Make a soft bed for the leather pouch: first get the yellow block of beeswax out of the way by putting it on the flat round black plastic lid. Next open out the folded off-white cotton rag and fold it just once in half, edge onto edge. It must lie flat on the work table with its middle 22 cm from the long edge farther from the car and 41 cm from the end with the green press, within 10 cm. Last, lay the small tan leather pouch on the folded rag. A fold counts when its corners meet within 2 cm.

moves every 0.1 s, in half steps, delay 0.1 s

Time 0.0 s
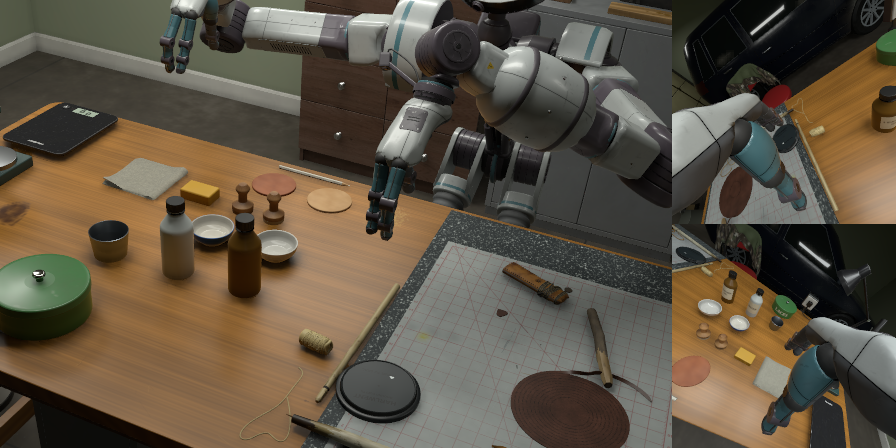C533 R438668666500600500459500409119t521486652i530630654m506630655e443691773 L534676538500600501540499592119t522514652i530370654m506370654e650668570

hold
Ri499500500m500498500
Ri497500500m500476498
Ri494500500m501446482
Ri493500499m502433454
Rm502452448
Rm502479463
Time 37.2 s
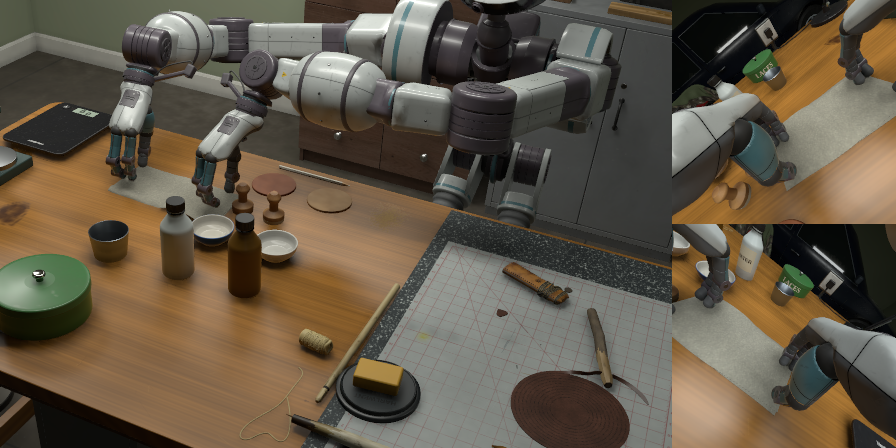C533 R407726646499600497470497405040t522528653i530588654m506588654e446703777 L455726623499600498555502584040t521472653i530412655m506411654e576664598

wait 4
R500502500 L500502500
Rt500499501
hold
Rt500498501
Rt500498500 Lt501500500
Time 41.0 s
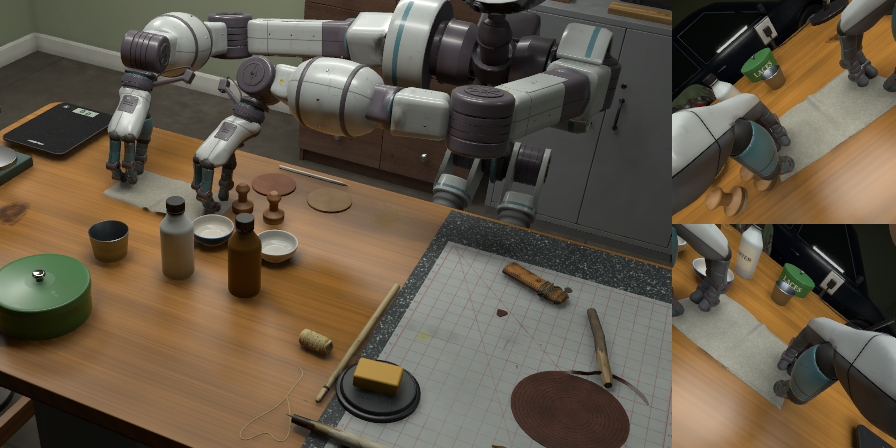C533 R407727643499600497470497405020t521537654i530578655m506578655e445700776 L454727621499600498555502584020t521463654i530422654m506422655e576666598

R501502508t500487500i500508500m500508500 L505502508t500514500i500492500m500492500
R501502508t500489500 L505502508t500512500
R501502508 L505502506i500497500m500497500
R501502506 L503502506
R500502504 Lt500502500
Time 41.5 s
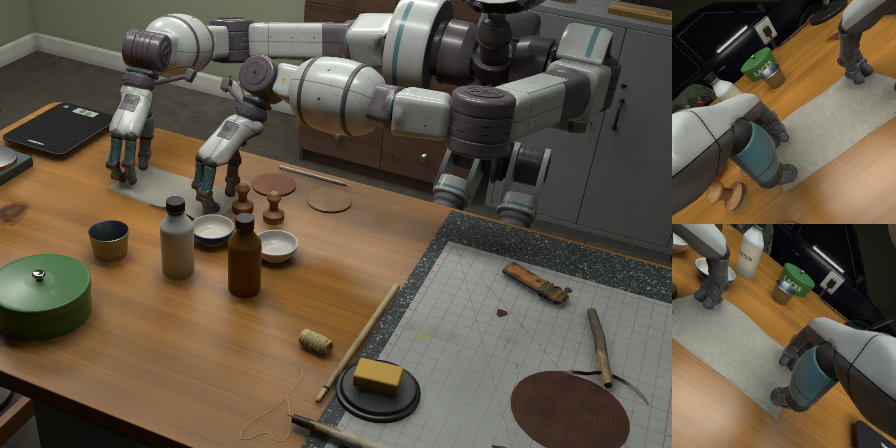C533 R407727645499600497470497405044t522524653i530588655m506588655e446703777 L455727623499600498555502584044t522477653i530412654m506412655e576666598

Rt499499500 Lt499500500
Rt500504500i500498500m500499500 Lt500499500
Rt500509499i500496499m500498499 Lt500498500
R500504500502500500500t500512499i500493499m500496499 L500506500502500500500t500497500
R498506498504500500500t500510498 L500508500t500496500
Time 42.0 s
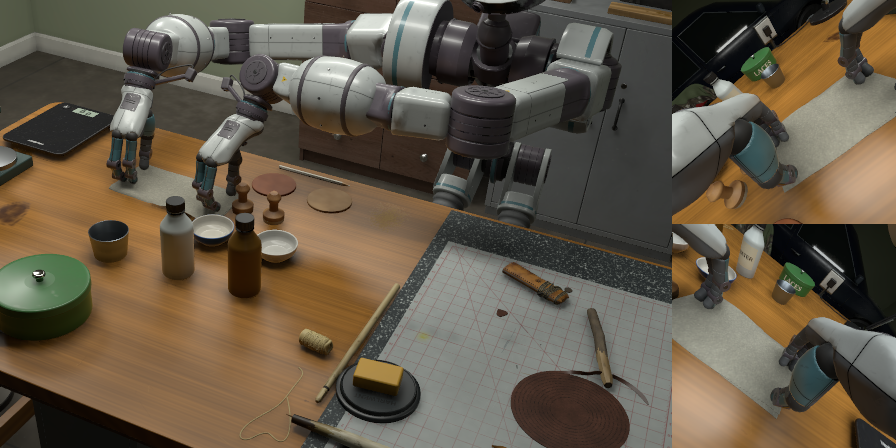C533 R408727646499600497470497405040t522526653i530586654m506587654e446704777 L455727624499600498555502584045t522477653i530412654m506412655e576666598

Rt499498501i500504501m500502501 Lt500498500i500501500m500501500
R498504498t499494501 Lt500493499i500505499m500503499
Rt499492502i500507501 Lt501488498i500508499m500505499
Rt500493501i500504500m500502500 Lt501487498i500507499
Ri500503500 Lt501492499
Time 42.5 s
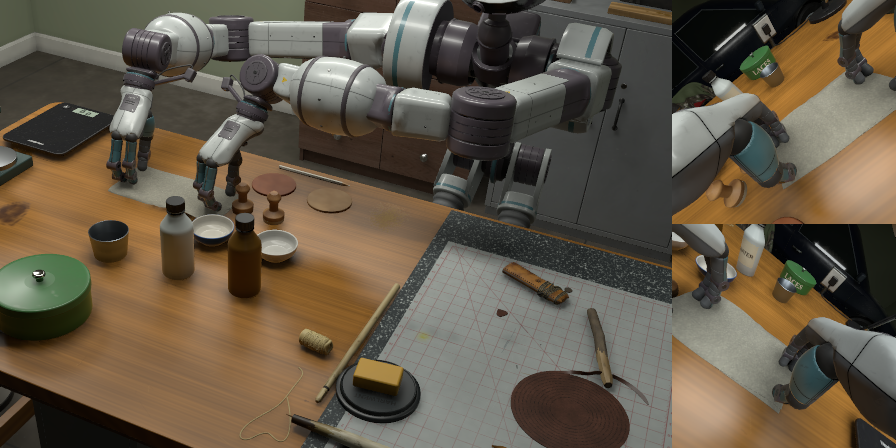C533 R407727646499600499470499405036t521531653i530587655m506587655e446702777 L456728624500600500555500584036t522471652i530416654m506414654e576667598

Rt500494501i500501500 Lt500496500i500502500m500503500
Ri500499500 L498504498t500499500
hold
R500506500t500496500 Lt499501500
Lt499502501i500499500
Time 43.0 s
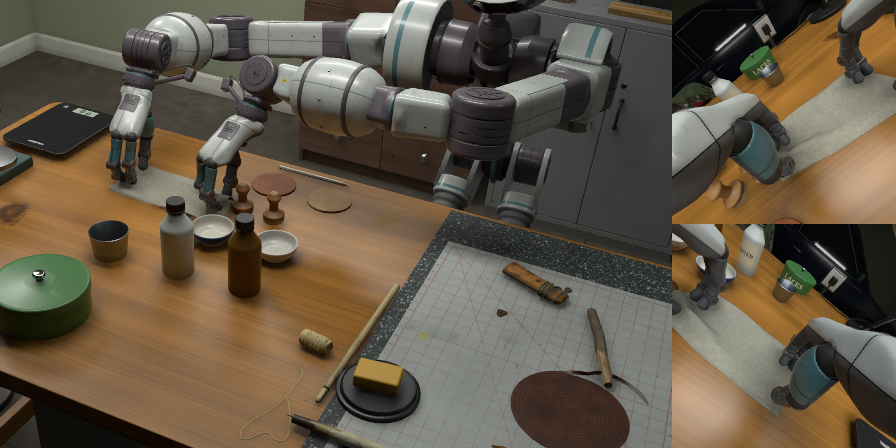C533 R407727646499600499470499405042t521526654i530588655m506588654e446701777 L455728624500600499555501584024t522464651i530421653m506418654e576667598

Rt500497500 Lt499503501
R496506500 L496504500t499505501i500496501m500498501
R494504503t500498500 L494504503t499510501i500491501m500492501
R490504505 L491504507502500498500t500513502i500487501m500488501
R488506505t499499500 L489504509t500512501m500489500
R486504505 L487504509500500500500t500510501i500494500m500492500
R486504505t499500500 L489504509t500508500i500496500m500494500e491494509
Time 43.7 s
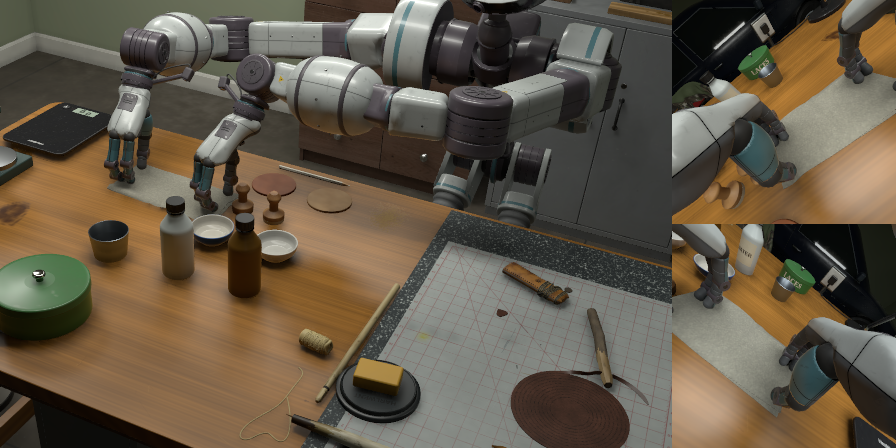C533 R406727647499600499470499405042t522526653i530588655m506588654e446702777 L454728625501600501555499584045t521474653i530409655m506408654e574667599

R486506503 L489504507t500507500i500496500
R488504503 L491504507t501506500i500498500
Rt498501500 Li500500501m500500501
Lt500501500i500500501m500499500
Rt497501500 Lt500495500i500502500m500501500
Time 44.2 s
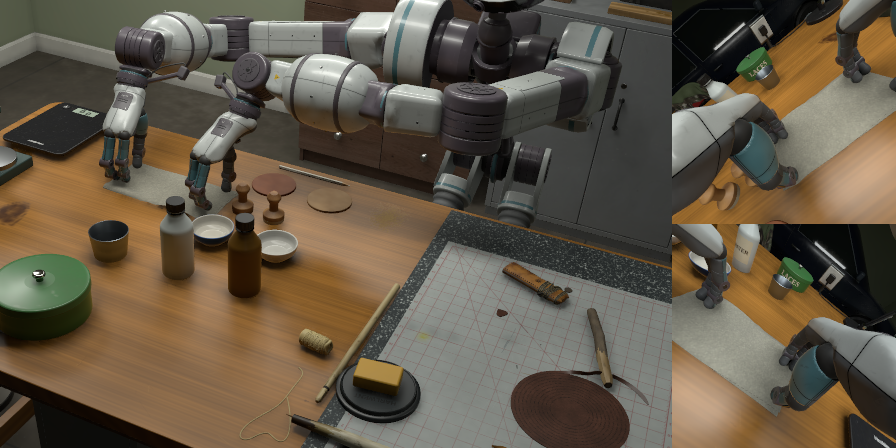C533 R404727648500600499470499405041t523526653i530588655m506588654e446702777 L452728627500600500555500584055t521480653i530405655m506404654e572666601

Lt500490500i500505499m500502500
Lt500489499m500503499
Rt498501500 Lt500492499i500504499
L498504498t500497500m500503500
Li500501500
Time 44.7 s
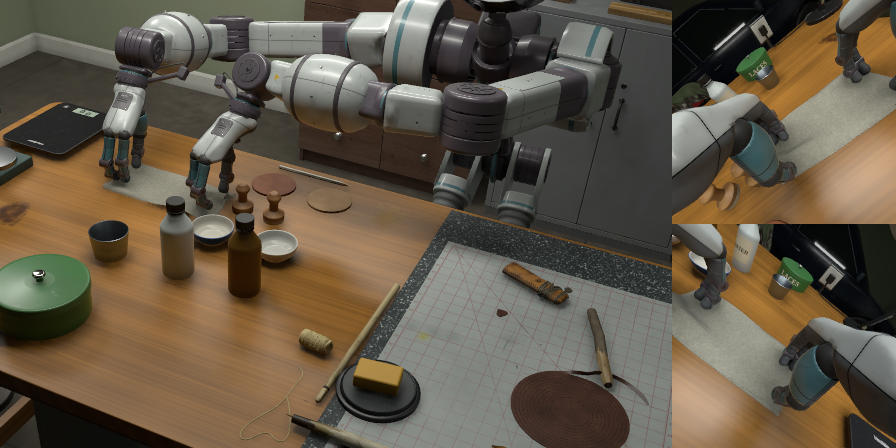C533 R404727648499600499470499405040t521527653i530588655m506589654e446702777 L452728627500600500555500584042t522471652i530410654m506406654e572666601

hold
hold
L498504500498500500500i500501500m500501500
L498506500496500502500t500501500
hold
Rt500501500
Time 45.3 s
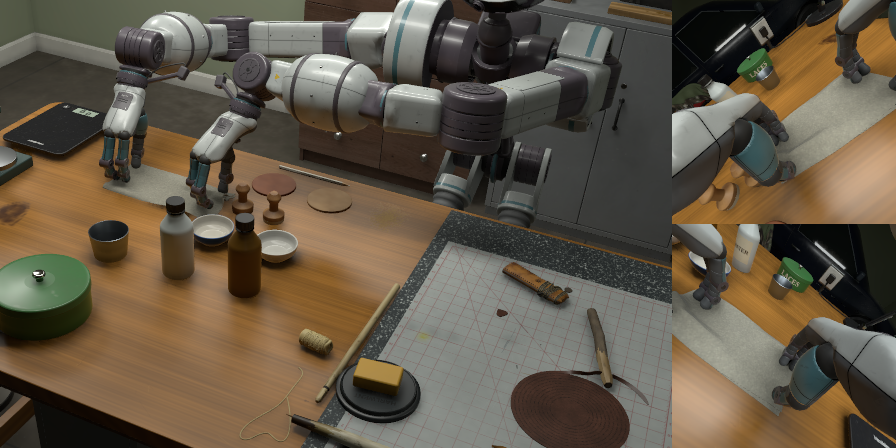C533 R404727648499600499470499405040t521528653i530588655m506589654e446702777 L452728627499600499555501584040t522471653i530412654m506409654e572666601

Li500499500
Lt500502500
hold
L498506498t500505501i500496501m500497501
L498506496t500511501i500490501m500492501
L498506496t500515501i500487500m500489500
L498506496t500515501i500490500m500490500
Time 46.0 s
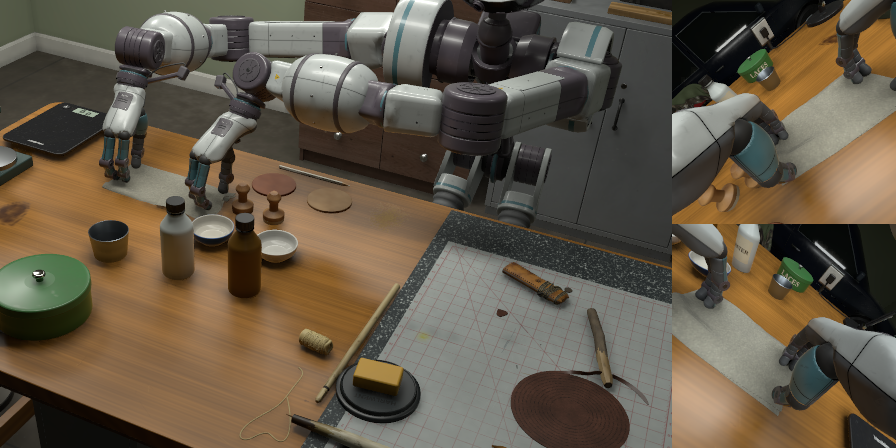C533 R404727648499600499470499405040t521528653i530588655m506589654e446702777 L452727626499600499555501584050t522475653i530405655m506404655e572666601

L496506496t499514500m500493499
Rt501500500 Lt499511500i500498500m500498500
Lt499509500
L500506500t499507500
hold
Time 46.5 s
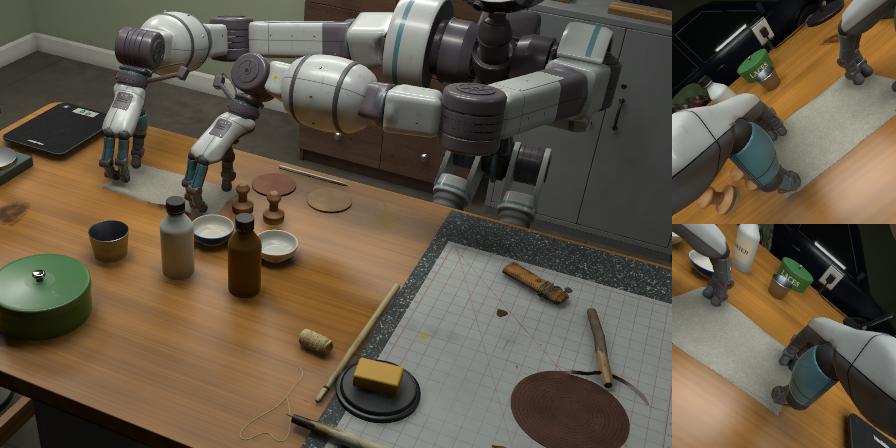C533 R403727648499600500470499405040t522528653i530588655m506589654e446702777 L451727626499600499555501584073t522490653i530397655m506396655e572666601

Lt498503500
Lt499498500i500502500m500501500
Lt499492500i500504500m500502500
Rt499500500 Lt500488500i500506500m500503500
Li500505500m500503500
Li500504500m500503500
Lm500504500
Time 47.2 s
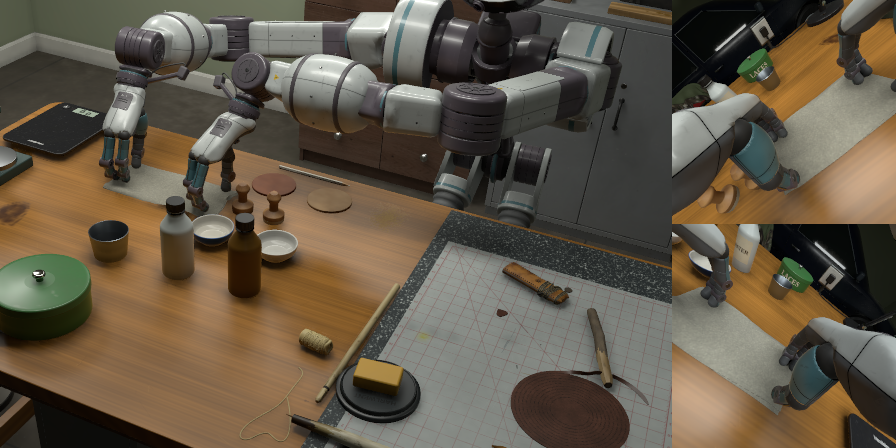C533 R404727648499600499470499405040t522528653i530588655m506589654e446702777 L451727626499600500555501584063t522484653i530402655m506399655e572666601

Li500502500
Lm500503500
L498502498t499497500m500502500
L498496498i500501500m500502500
Rt499499501 L498496498
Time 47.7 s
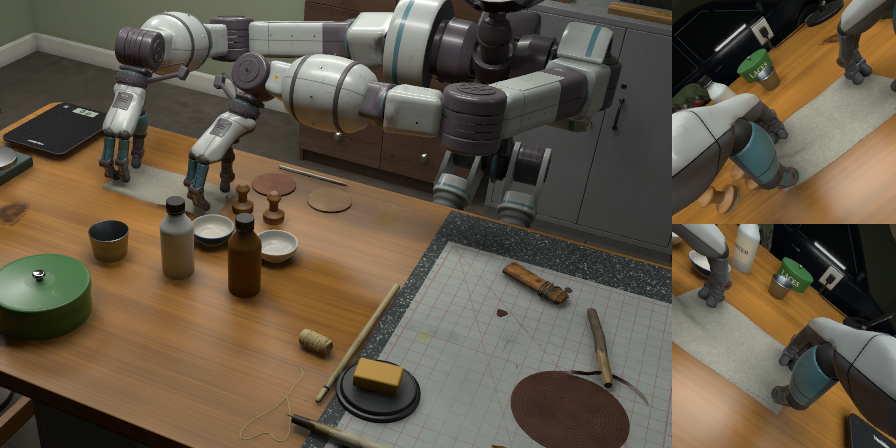C533 R404727648499600499470499405040t521528653i530588655m506589654e446702777 L451727626500600499555501584056t522481653i530405655m506404655e572666601

Lt500502500i500497500m500498500
Lt500506500i500493500m500494500
Lt500508500i500492500m500492500
R498506500
Rt499499499 L498500500502498500500t500494500i500506500m500506500
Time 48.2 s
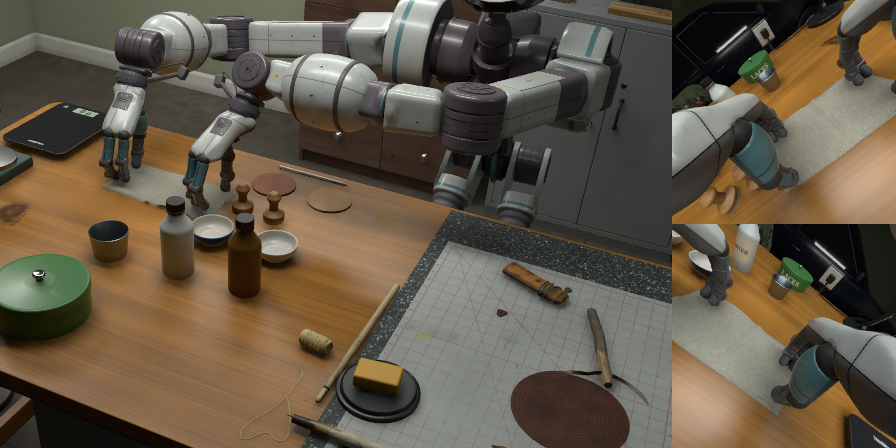C533 R403727648499600500470499405040t521528654i530588655m506589654e446702777 L451727626499600499555502584064t521484653i530399655m506399655e572666601

R500504500502500498500 L500498504504494498500t500488500i500511500m500511500
R500502500 L501498506504494496500t500487500i500512500m500512500
L501498508502496498500t500497500i500502500m500501500
L501500508t501490498i500506499m500503499
L501500510t500500499i500503500m500503500
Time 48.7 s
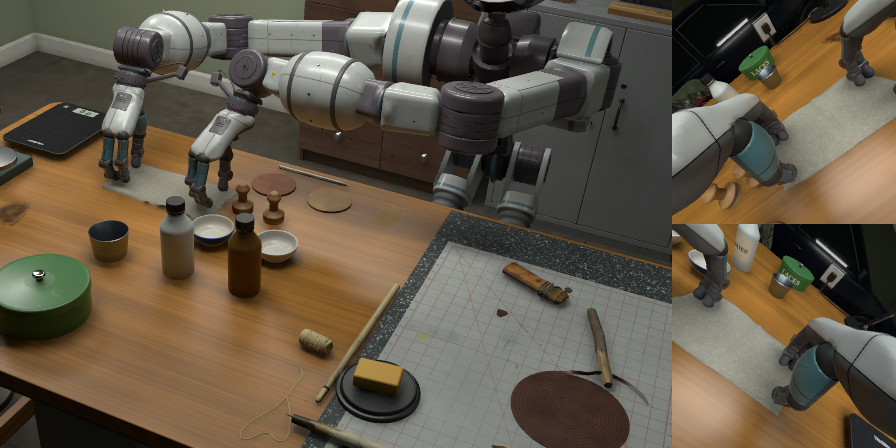C533 R403727648500600501470501405041t521527653i530588655m506589654e446701777 L451726627501600501552499586045t521475654i530409655m506408655e571666602

Rm500499500 L501502508i500502500m500501500
Rt501500500 Lt500493499i500506499m500503499
L500500502t500502501i501500500m500501500
Lt500501501i500501500m500501500
L500502500t500503501i500497501m500500501
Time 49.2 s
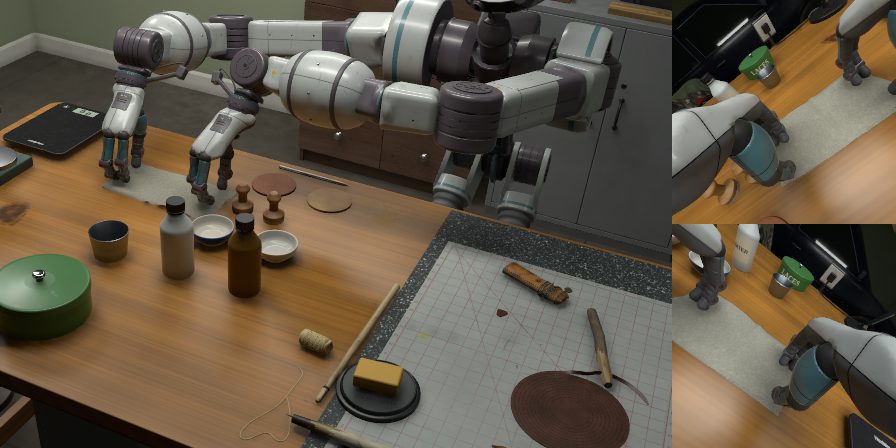C533 R403727648500600500470500405040t521527653i530588655m506588654e446701777 L452726628501600501552499586036t522469652i530415654m506411654e571666602

L500506500
Rm500500501 L500506500i500499500
Rt500500501 L500506500
hold
Rm499501500
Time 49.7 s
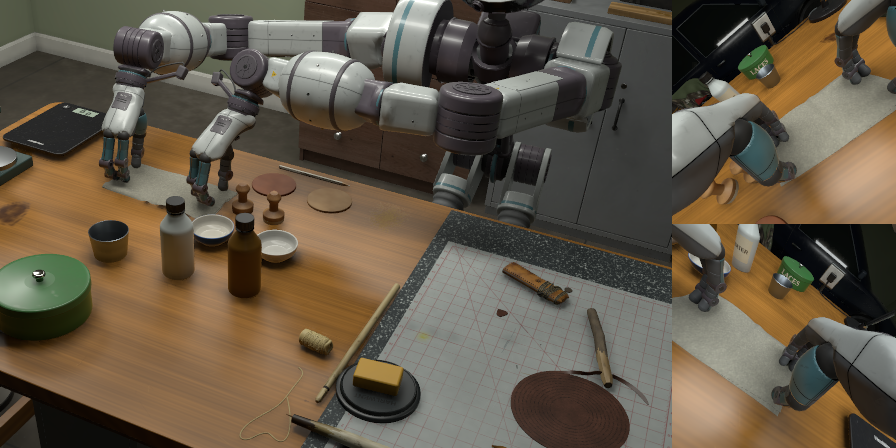C533 R403727648500600500470500405040t521527653i530588655m506588655e446701777 L452727629501600501552499586040t521472653i530412655m506411655e571667602

L500502500m500501500
hold
hold
R498502496t500504499i500498500m500498500 L498502496t500498500i500502500m500502500
R497504492t500506499i500495500m501495500 L495502492t500495500i500505500m500505500
R497504488i500495500m501495500 L495504490m500505500
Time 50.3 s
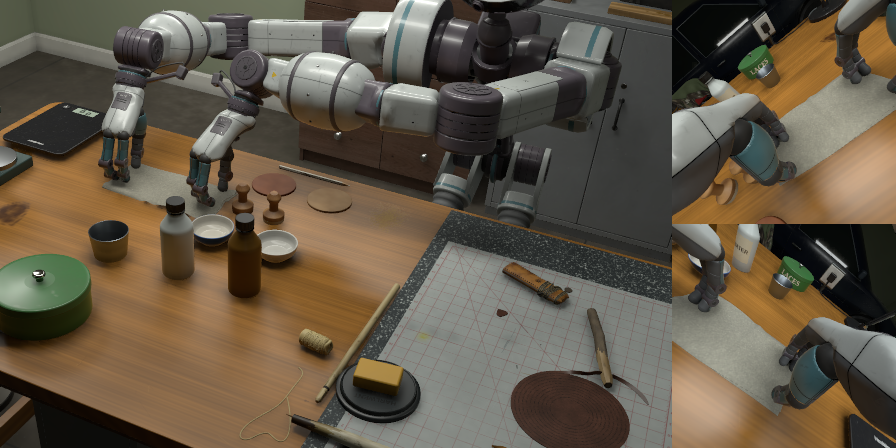C533 R403727647500600500470500405037t521529653i530587655m505587654e445700776 L452727628501600501552499586038t522471653i530413655m506413654e571667602

R497502490t500501500i500499500m501500500 L495504490t500495500i500504500m500504500
R497502494t501509498i500494498m500498499 Lt500491498i500505499m500503499
Rt502518495i500489497m500495498 L498502496t501483495i500511497m500505498
R498502498t502521494i500487496m500493498 Lt502482495i500512497m500506498
Rt501513496i500492498 Lt501490497i500506498m500504499
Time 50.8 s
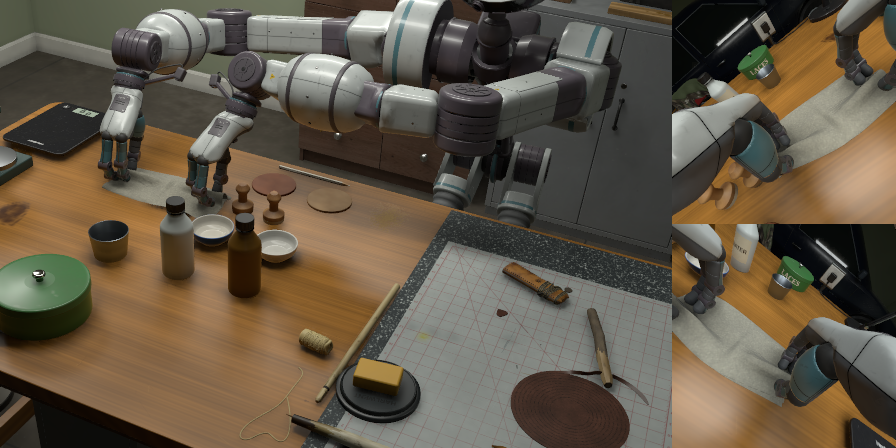C533 R403728646500600500470501405014t523544650i530576652m506580653e445697776 L451728627501600501552499586013t522457650i530425653m506421653e571667602

R500500500t500504500i500497500m500498500 L500500500t500500501i500500501
Rt499497502i500501501m500500501 Lt499505503i500497502m500500501
Rt499494503i500503502 Lt499507503i500496502
Ri500502501m500499501 Lt499504502i500499501
Ri500501501 Lm500501501
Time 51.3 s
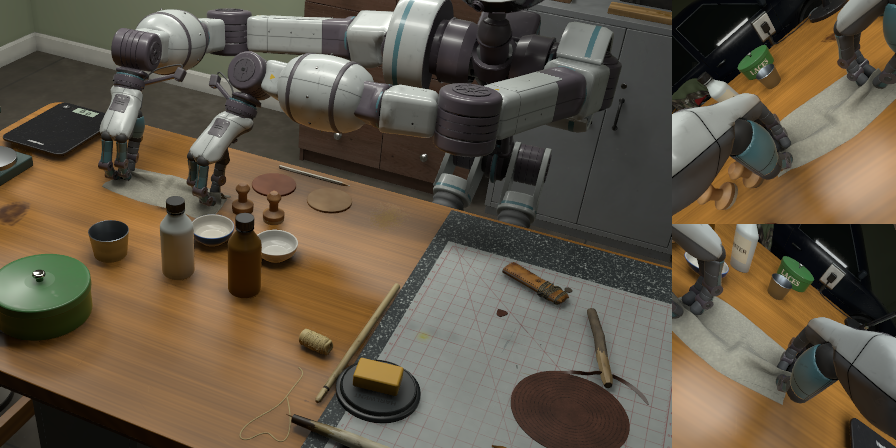C533 R403728646500600500470500405008t522547651i530574653m506577653e445697776 L451728627501600501552499586010t522455651i530426653m506423653e571667602

Lt500502501
Rt500498501i500501501m500500501 L500502500t500503500i500499500m500500501
R500502502496500502500t500492502i500506501m500505501 L500504502496500502500t499509501i500493501m500494501e502492500
R500504504t499486502i500512501m500510501 L502504504t499516501i500486501m500488500
R501504506t499484501i500513500m500512500 L505504508t499517502i500485501m500485501
R501504506t500485500i500510500m500509500 L505506508t500516501m500488500
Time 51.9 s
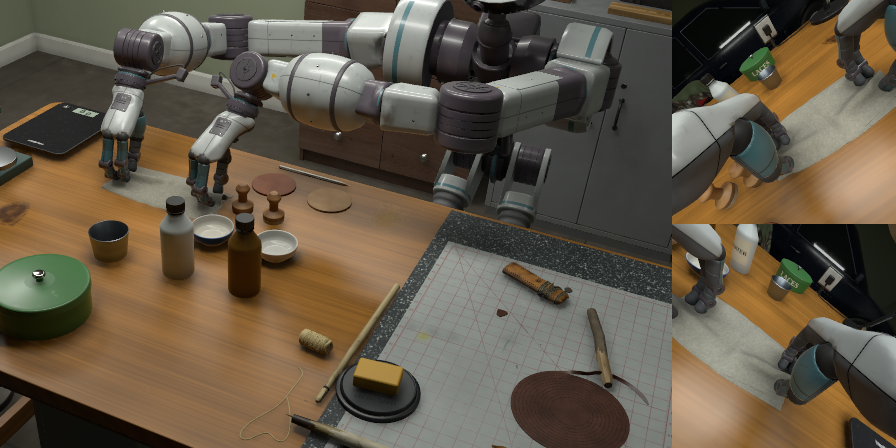C533 R403727646499600498470498405025t521537653i530583654m506583654e445700776 L451727627499600499552501586028t521465652i530416655m506416654e571666602

R501506506t500488500i500504500 L503506508t500512501i500495500m500495500
R501504506t500491500m500501500 L503506508t500511501
R501504508t500493501 L503506510t500509501
L503506508t500507500
Rt500501500
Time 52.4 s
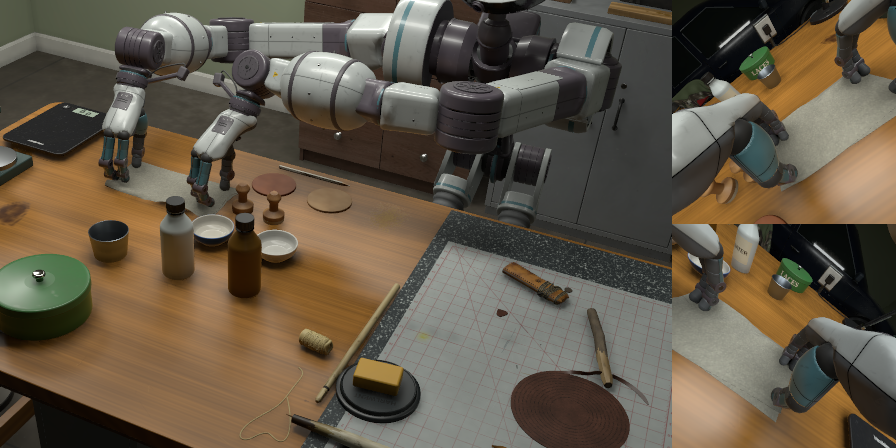C533 R403727648499600499470498405044t522525653i530589654m506589654e446703777 L452727629499600499552501586048t522477653i530409655m506408654e571666602

R500506500t500508500i500497500m500499500
Rt500513498i500494499m500497499 L500506502i500501500
Rt501514498i500493499 Lt500496500i500503500m500501500
Rt500508499m500497500 Lt500491499i500506499m500502499
Rt500501500i500499500 Lt500488499i500507499m500503499
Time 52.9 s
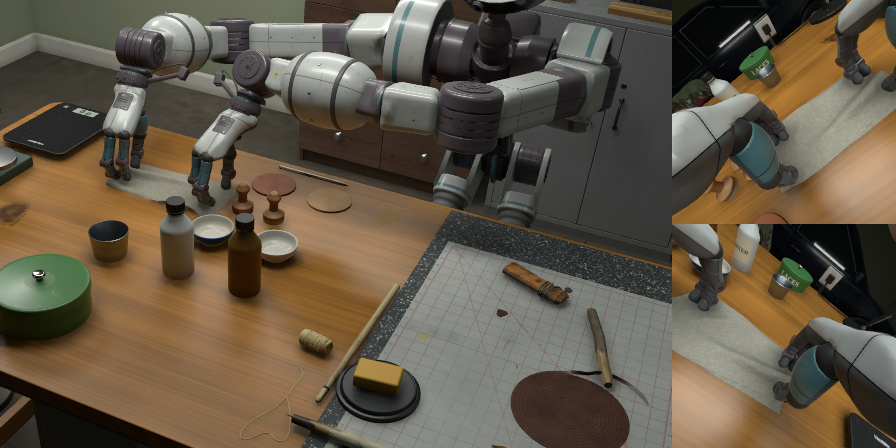C533 R404728648499600499470499405027t522536651i530583653m506586653e446704777 L452727629500600500552501586048t522478653i530411655m506409654e571666602

Rm500498501 Lt500490499i500506499m500504500
Rt499497501 Lt500495500i500502500
Li500501500
Ri500501501 Li500501500m500502500
R500500500 Lt500501500i500501500m500501500
R500494500t500498501 Lt500507501i500493501m500495501
